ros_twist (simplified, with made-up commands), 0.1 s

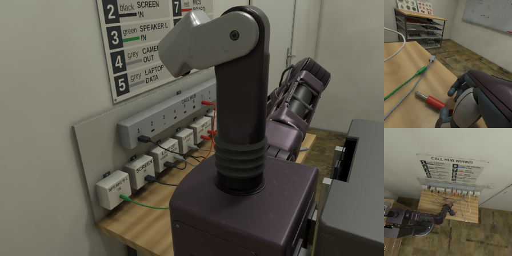R 194 -627 883, 22 -40 -89, -88 -48 0, 14, tips 14 20 90, 14 56 91, 5 37 62, -8 34 55, -18 33 50. Base. Camera -82 302 1422, 51 -76 -40, -84 -54 -5

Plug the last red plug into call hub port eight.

twist: {linear: {x: 0.007, y: -0.011, z: -0.027}, angular: {x: -0.01, y: -0.02, z: -0.04}}
gripper: {position: 0.011}
thumb: {thumb_x: 0.000, thumb_y: 0.000, thumb_z: 0.000}
index: {index_x: -0.003, index_y: 0.026, index_z: 0.008}
middle: {middle_x: 0.000, middle_y: -0.010, middle_z: -0.001}
ring: {ring_x: 0.000, ring_y: 0.000, ring_z: 0.000}
little: {little_x: 0.007, little_y: -0.005, little_z: 0.009}
cmd_vel: {linear: {x: 0.000, y: 0.000}, angular: {z: 0.00}}
